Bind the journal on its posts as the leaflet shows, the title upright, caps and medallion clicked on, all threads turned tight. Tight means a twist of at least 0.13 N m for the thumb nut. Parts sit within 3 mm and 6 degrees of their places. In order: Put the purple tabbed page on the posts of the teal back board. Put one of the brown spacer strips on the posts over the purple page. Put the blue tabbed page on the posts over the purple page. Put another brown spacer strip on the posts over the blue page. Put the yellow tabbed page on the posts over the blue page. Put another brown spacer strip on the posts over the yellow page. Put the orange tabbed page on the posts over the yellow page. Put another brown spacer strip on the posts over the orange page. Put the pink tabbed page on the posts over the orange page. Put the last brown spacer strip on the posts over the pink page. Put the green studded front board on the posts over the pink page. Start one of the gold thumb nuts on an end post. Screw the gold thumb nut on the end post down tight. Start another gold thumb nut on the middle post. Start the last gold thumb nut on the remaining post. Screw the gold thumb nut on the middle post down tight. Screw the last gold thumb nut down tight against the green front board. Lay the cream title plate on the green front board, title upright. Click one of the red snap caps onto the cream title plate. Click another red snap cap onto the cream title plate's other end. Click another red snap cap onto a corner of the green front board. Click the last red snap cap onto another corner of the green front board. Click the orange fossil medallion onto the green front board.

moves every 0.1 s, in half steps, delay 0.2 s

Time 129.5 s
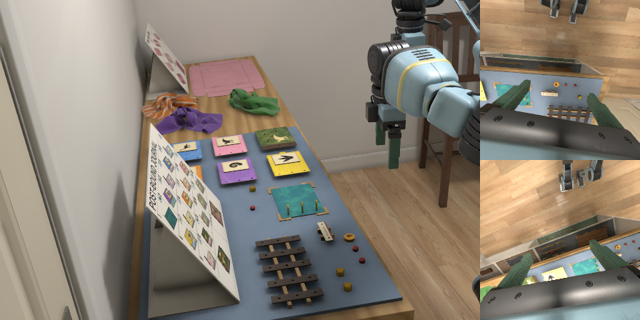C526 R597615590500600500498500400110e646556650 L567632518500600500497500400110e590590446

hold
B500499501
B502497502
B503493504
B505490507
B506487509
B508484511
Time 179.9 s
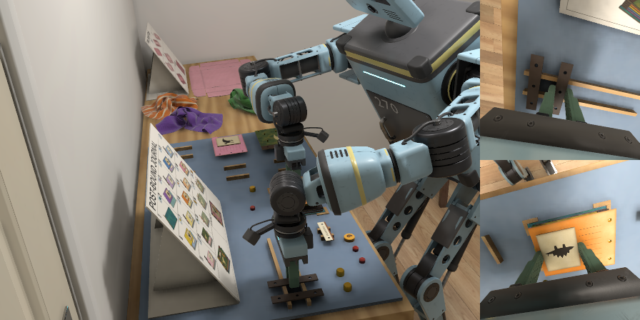C526 R518679573500600500515500401067e499623648 L508683481500600500488500599019e583612484

R500508500
hold
hold
hold
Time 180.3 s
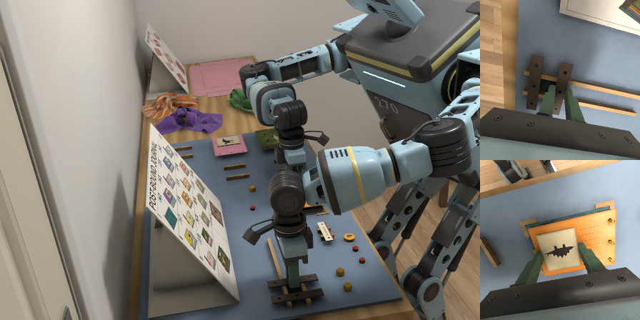C526 R518681573500600500515500401067e499624648 L508683481500600500488500599019e583612484

R500504500 L500494500
R500508500 L500484500
R500508500 L501472506
R500504500500500500513 L503466514
L506470524
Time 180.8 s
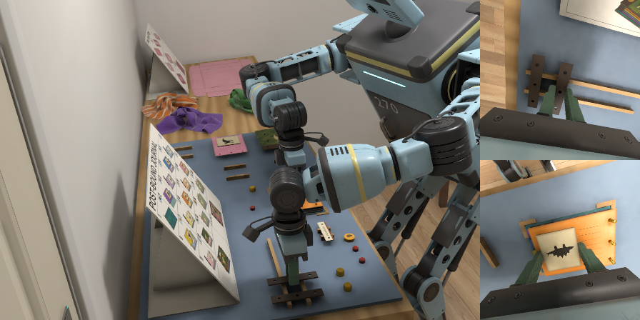C526 R518682573500600500515500401067e499625648 L508680482500600500488500599019e584611484

L509480533
R500492500 L512492545
R500482502 L513498553
R497468510 L515500559
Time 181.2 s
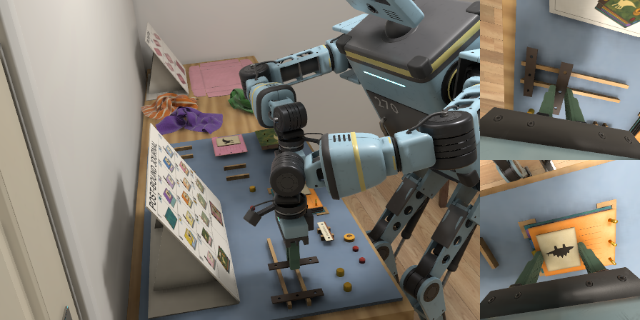C526 R518682573500600500515500401068e499624648 L510675489500600500488500599019e586608483

R490458521 L515500559
R479462538 L515500559e502490500
R473476555 L513500559e498490502
R462488574e491486579 L513500559e497492506
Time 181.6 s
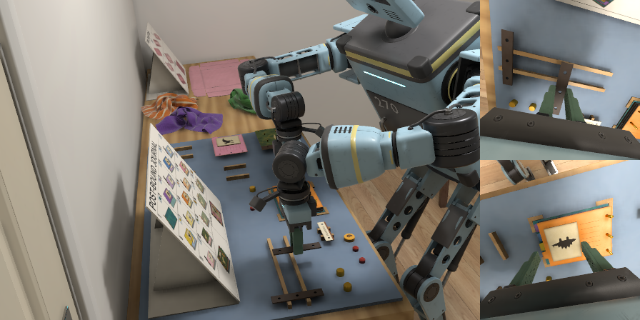C526 R517674576500600500515500401080e498622650 L513675500500600500488500599019e587607482

R455494588 L515500559
R452496594 L515500559
R452500594 L515502561
R452498594 L513500561
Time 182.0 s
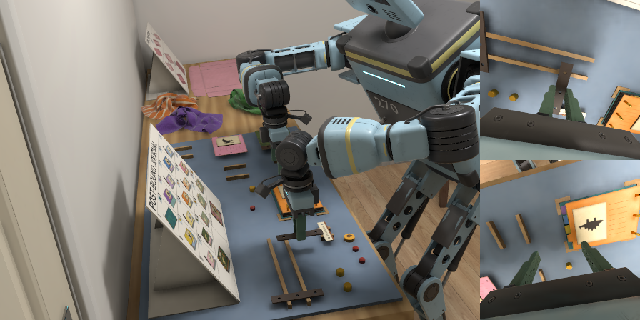C526 R507672596500600500515500401080e497619673 L516675514500600500488500599019e586605483

R452498594e522492594 L513500559
R452498594e526484590 L515500559
R452498594 L515500557
R452496594 L513500553
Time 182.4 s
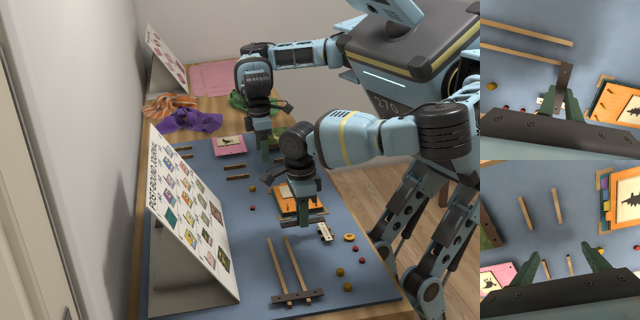C526 R496671617500600500515500401080e501617694 L520675528500600500488500599019e583604485

R452496594500502500500 L510498545e483490515
R452498594 L509500537
R452498594 L506500528
R452498594 L506502518
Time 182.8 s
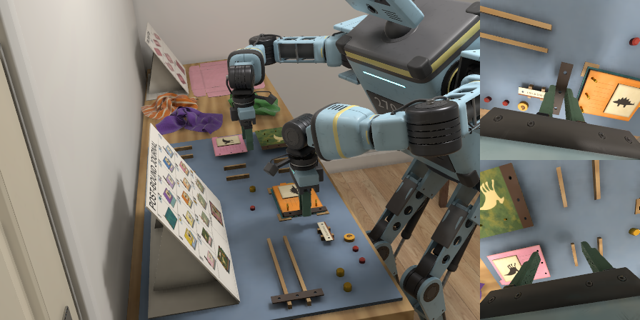C526 R485671638500600500514500401080e510616711 L522675538500600500488500599019e579603488

R452496592 L503500510500498500500
R457498584
R462500574
R471498559
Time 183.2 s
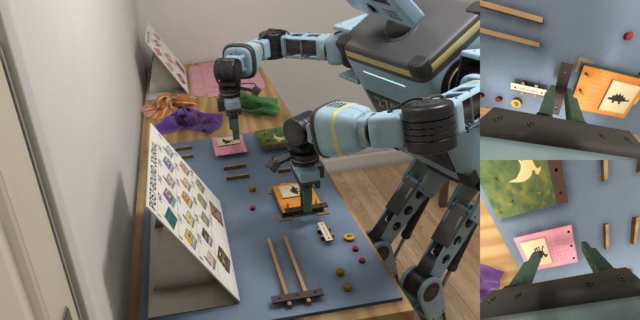C526 R475670658501600500514500401080e519615722 L523675540500600500487500599019e578603489

R478498544
R484498527
R491500515
R497500506
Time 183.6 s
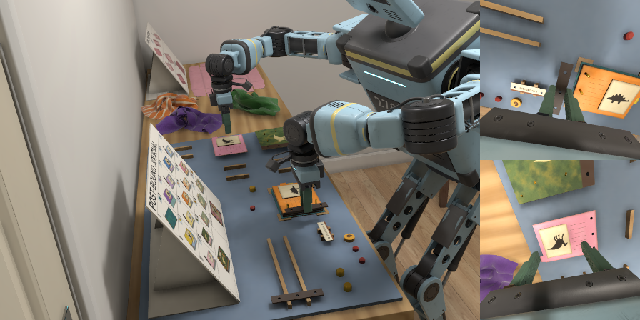C526 R470670668501600500514500401080e522615725 L523675540500600500487500599019e578603489

hold
hold
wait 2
R502514500 L498500518
R502528502500502502500 L495500535
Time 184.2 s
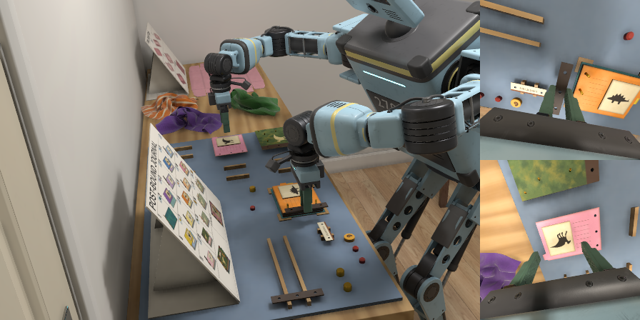C526 R470670669500600500514500401080e522615726 L523675540500600500487500599019e578603489

R502540504 L494500543500502500500
R502544502 L493502541
R502540500 L495504533
R500532500 L496504522
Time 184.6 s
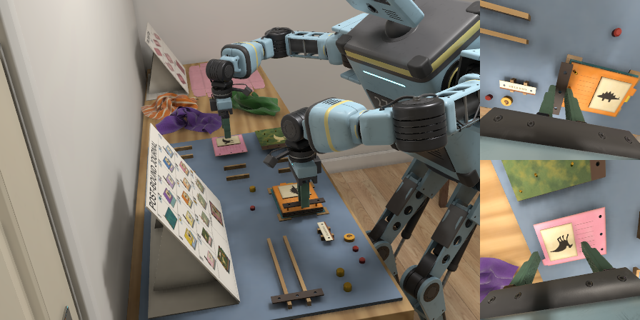C526 R470678669500600500513500401080e523616726 L522675549500600500488500599019e574603493

R500524500 L497504512
R500514500 L501504506
R500508500 L500506502
R500504500500500500478 L500508500
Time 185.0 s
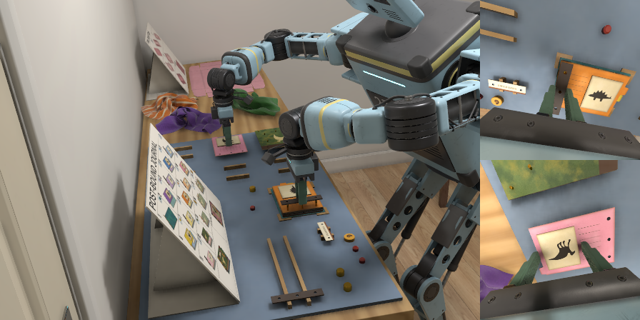C526 R470683669500600500513500401080e522618726 L521676552500600500488500599019e572604495

L500512500
L500512500
L500512500
L500512500
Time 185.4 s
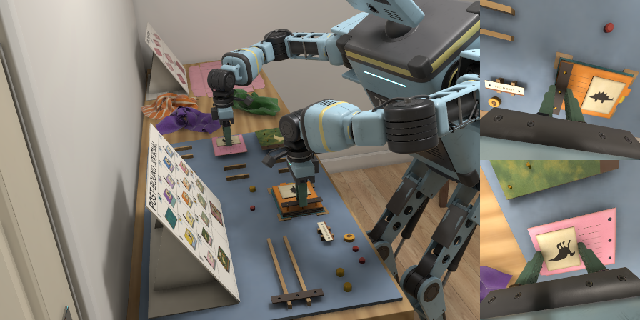C526 R470683669499600500513500401067e522618726 L522678552500600500488500599019e571605496

L500508500
hold
hold
R500496500 L500504500
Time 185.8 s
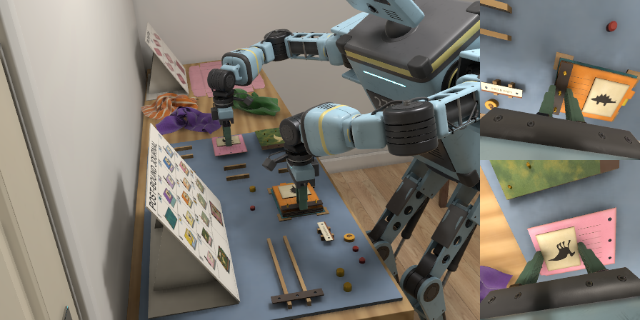C526 R470683669499600500513500401067e522618726 L522680552500600500488500599019e571606496

R502486500 L500508500
R505470494e500486502 L500508500
R509460483 L500504500500500500513
R516466471 L500502500
R524478456 L500500500
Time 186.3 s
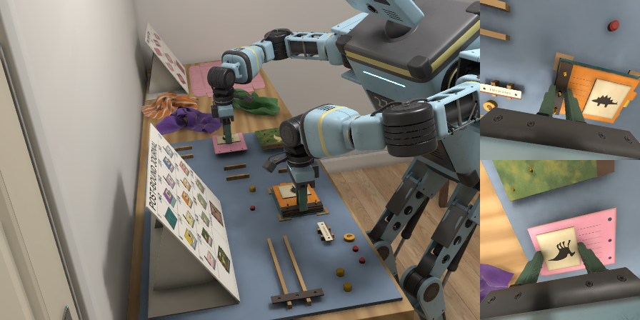C526 R471679668499600500513500401067e522616726 L522681552500600500488500599019e571607496

R533490441 L500494500
R540496428 L500484498
R542500426 L499468490e508474495
R542500424 L496458478500500500504
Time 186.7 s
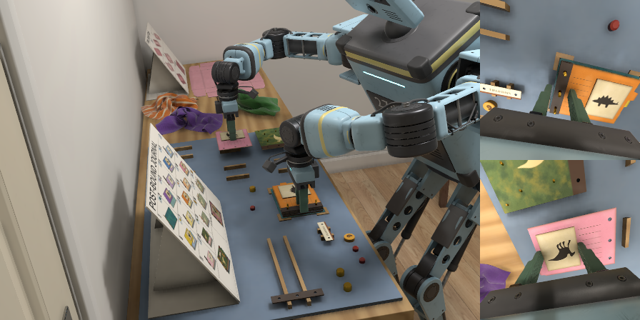C526 R476675659499600500513500401067e520616723 L522681552500600500488500599032e571607496

R544502424 L492464458
R544502424 L493478438
R542500424e466504451 L489488417
R542500424500498498500e465502447 L487496401
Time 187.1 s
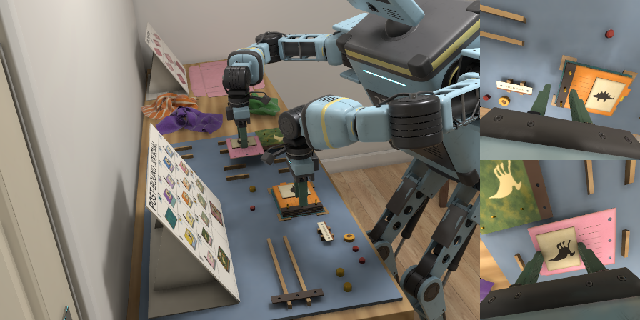C526 R486675641499600500513500401067e511618712 L521673545500600500488500599036e576602491

R542500424e467506441 L489500395
R542498424e468506434 L487498395
R542500424e470506432 L487502395
R542500424 L487502395500498500500
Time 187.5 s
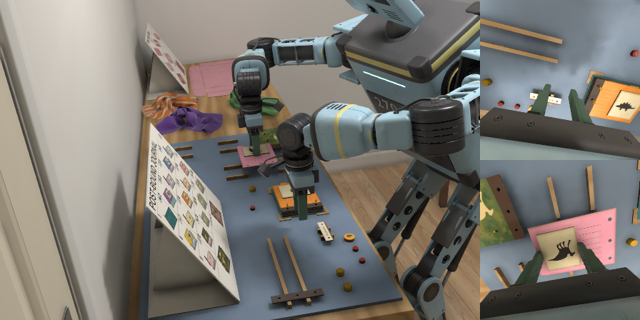C526 R496675624500600500514500401067e503619699 L518672524500600500488500599036e584603484

R544500424 L487500395
R544500424 L487498395
R542500426 L487500395
R540500426e489502421 L487500397
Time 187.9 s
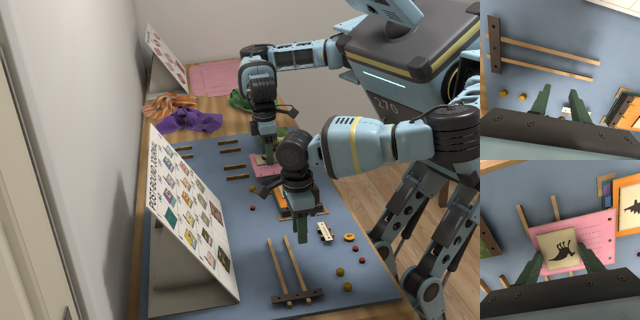C526 R505675607500600500514500401067e498620682 L514672501500600501487499599036e589605481

R538500432e494498424 L488500405
R533500441 L489500419
R526500454 L493500436
R519500464 L492498453
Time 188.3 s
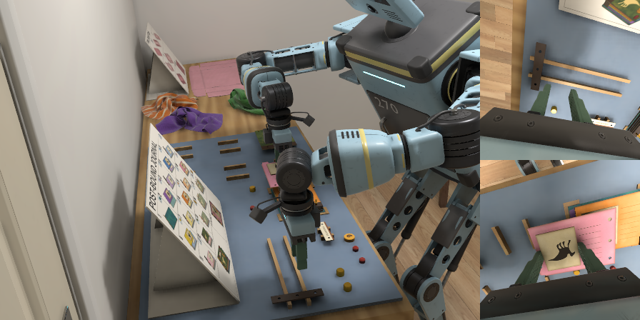C526 R513675593500600500514500401067e497621669 L512672481500600501487499599036e588607481

R512500477 L493500468
R507500487 L496500482
L499500492
hold
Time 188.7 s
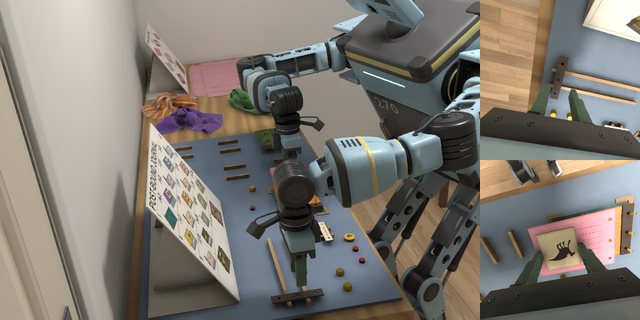C526 R517675585500600500514500401067e497621660 L510672470500600501487499599036e586609483

R500500500
hold
hold
R501500484 L498510500
R501500468 L496522502
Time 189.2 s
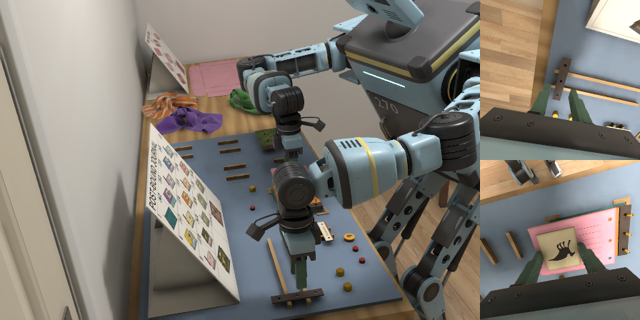C526 R518675584500600500514500401067e497622659 L510672469500600500487500599036e586609483

R502502458 L496534500498500500500
R503504460 L496536500
R501504468 L496532500
R500504478 L498526500500502500500
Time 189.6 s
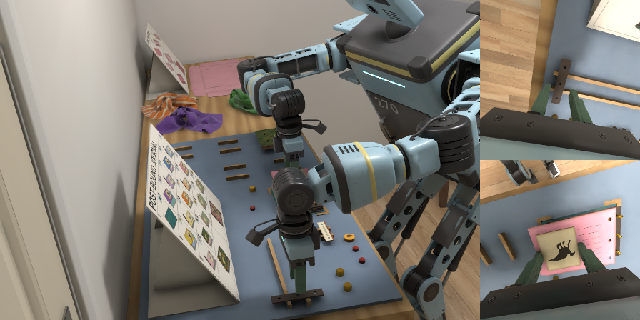C526 R518675577500600500514500401067e498622651 L509677469500600499487501599036e584612483

R501504488 L498518500
R500506496 L500512500
R500508500
R500508500 L500504500500500500474
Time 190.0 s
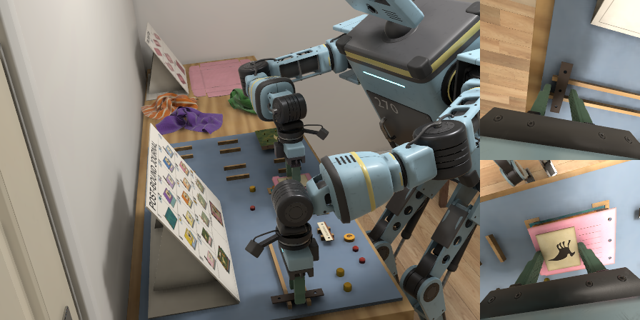C526 R518676573500600500514500401067e498623648 L509682469500600499488501599036e583614484

R500510500
R500512500
R500512500
R500512500
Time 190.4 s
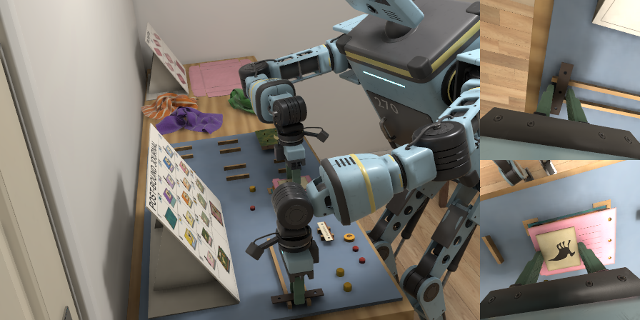C526 R518679573500600500514500401067e499624648 L509683469500600499488501599019e583614484

hold
R500502500
hold
hold
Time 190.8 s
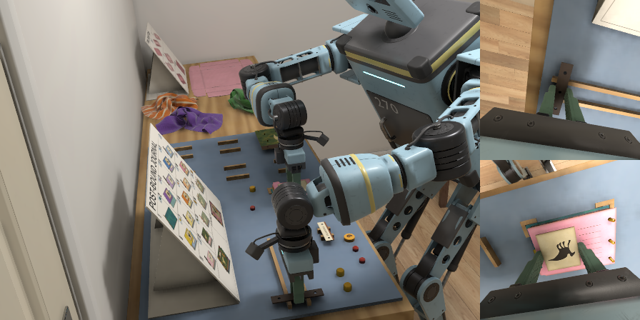C526 R518681573500600500514500401067e499625648 L509683469500600499488501599019e583614484

R500502500 L500492500
R500504500500500500513 L500484502
L503472508
R500500500 L503466514e508472495
R500492500 L504468524
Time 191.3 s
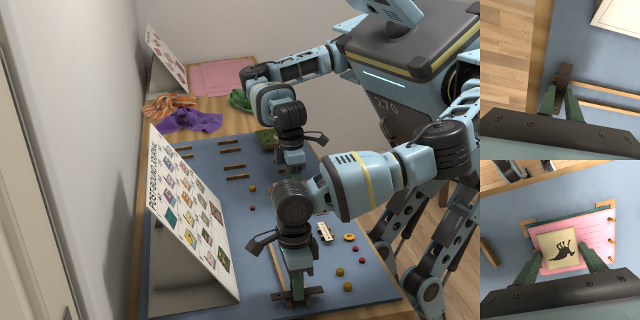C526 R518681573500600500514500401079e499625648 L509681469500600499488501599019e584614484

R500482502 L507480536
R499468510 L510492549
R496458522e492472521 L511496559
R494464543500500500497e489474539 L511498563
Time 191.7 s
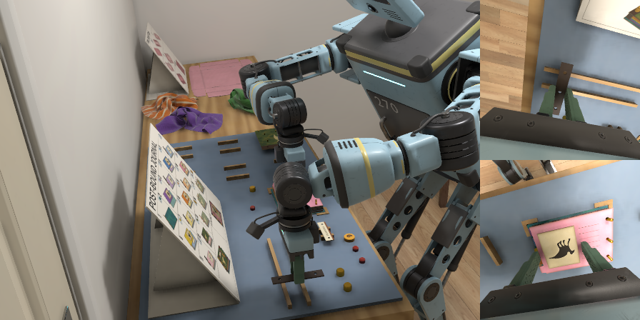C526 R518677574500600500514500401080e498623649 L510675477500600499488501599019e587608482

R491476561500500500497e491486557 L512500565
R487488581e493494583 L512502565
R484494598e497494603 L511500563
R483498606 L511500563
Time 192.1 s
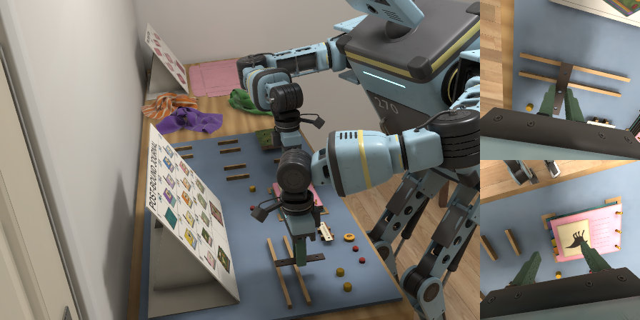C526 R516671584500600500514500401077e497620657 L513675490500600499488501599019e589607481

R483498606 L511500563
R483498606 L512500565502500500500
R483498606 L512500565
R483498606 L512500565
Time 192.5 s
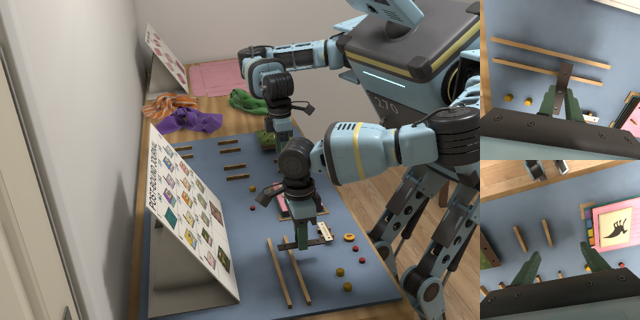C526 R513671607500600499514499401077e498619680 L516675504500600499488501599019e588606481

R483498606e549488608 L512500565
R485498606e557480604 L512500565
R485498604 L511500563e483488513
R483498606 L511500563e483490513
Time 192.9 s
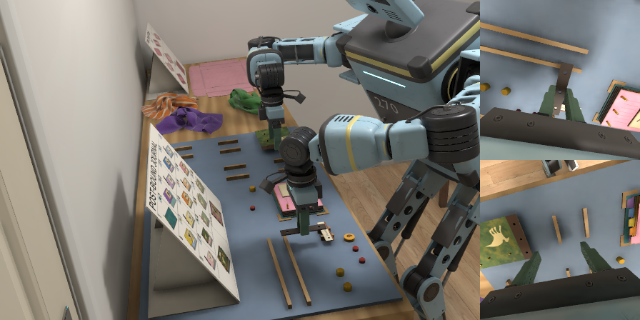C526 R509670634500600500514500401077e510616711 L519675520500600500488500599019e585605483

R483498604 L509498563
R486500596 L513502557
R487498581 L510498549
R490498565 L507500540
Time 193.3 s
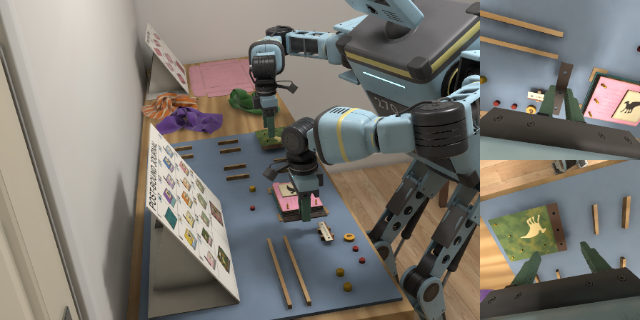C526 R505670656500600499514499401077e527614730 L522675533500600500488500599019e581604486

R492498549 L505502530
R495500531 L504500520
R496500518 L501500512
L500500504
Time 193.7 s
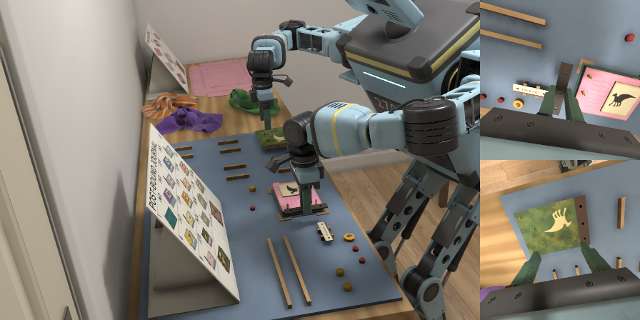C526 R504670667500600500514500401077e537612737 L523675540500600500488500599019e578604489

hold
hold
R500500500
hold
hold
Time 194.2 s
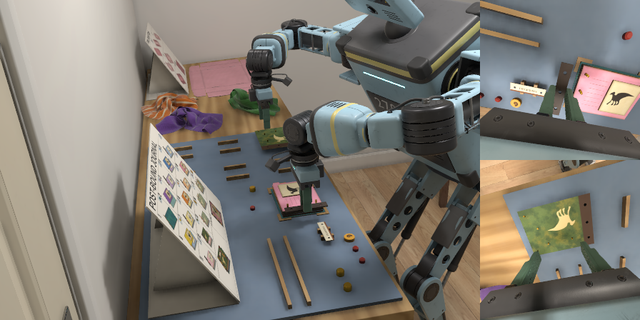C526 R503669668500600500514500401077e538612737 L523675541500600500488500599019e578604489

R500514500 L497500516
R500528500 L495500533
R500538500 L493502541
R500542500 L493504541500498500500
R500540498 L495504533
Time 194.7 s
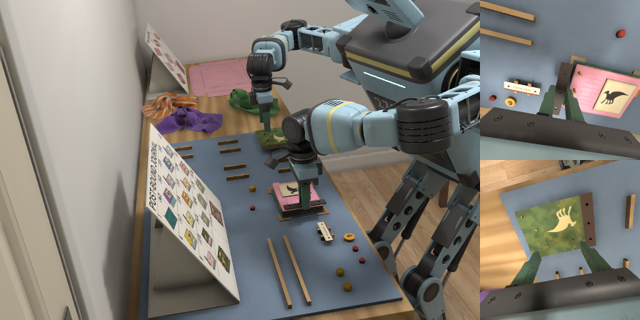C526 R503673668500600500514500401077e538613737 L522675545500600500488500599019e576604491

R500532498 L498504520
R500522500 L499506510
R500514500 L501506506
R500506500 L500506502
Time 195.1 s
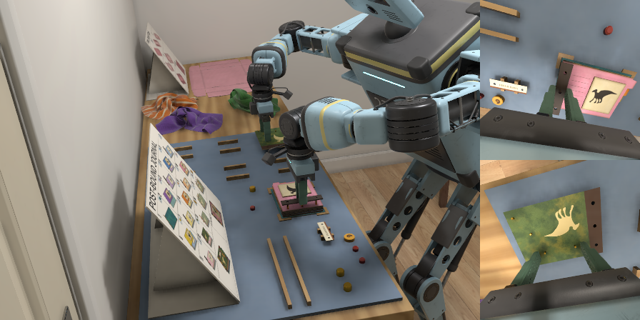C526 R503681668500600500514500401077e537614737 L522676551500600500487500599019e572604495

R500504500500502502477 L500508500
L500510500
R500500500500500500500 L500512500
L500512500e498500502
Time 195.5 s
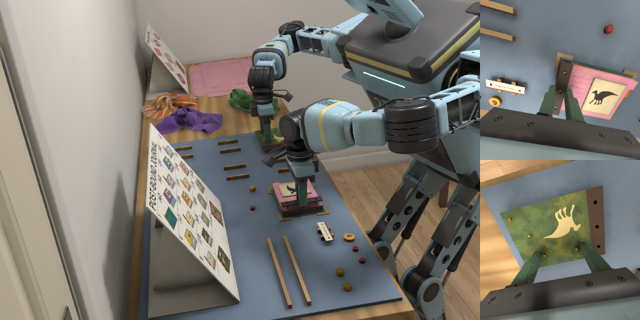C526 R503683668499600500513500401063e537614737 L522678552500600500487500599019e572605495

L500510500
L498506500
hold
L500500500
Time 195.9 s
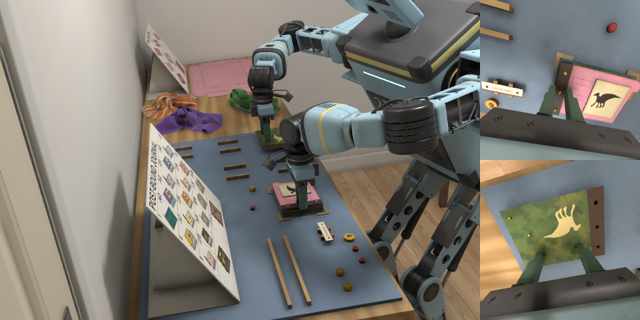C526 R503683668500600500513500401063e536614737 L521680552500600500487500599019e571606496

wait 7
R500494500
R502484498 L500502500500500500513
R501472492
R502466482
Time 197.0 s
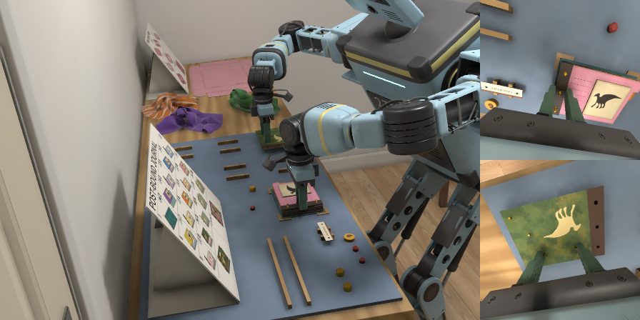C526 R503682668500600500513500401063e537614737 L521680552500600500487500599019e571606496

R503470466 L500494500
R506480449 L500488498
R508490431 L501480490500504500500
R509496417e429508440 L504474480500506500500
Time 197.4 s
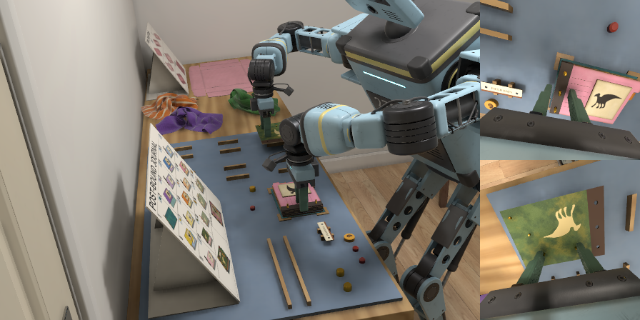C526 R504676663499600500513500401063e531614733 L522679552500600500487500599032e571605495

R508500411500498498500 L509476461500506500500
R508498411 L513484443500508500500
R510500411 L516492424500508500500
R510500411 L518498410500506500500
